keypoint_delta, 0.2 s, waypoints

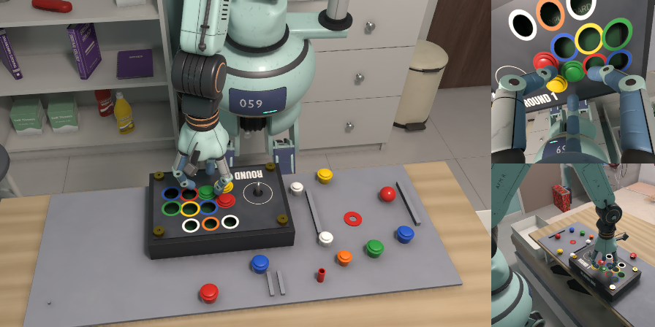R -74 704 672, -1 100 -1, -76 0 66, 46, tips 0 -32 149, 26 15 147, -26 15 146. Base. Camera 1583, 0 70 71, 100 -1 0

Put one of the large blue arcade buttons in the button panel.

R553500426512501537489501466t500501498i501500500m500500500 B500500500
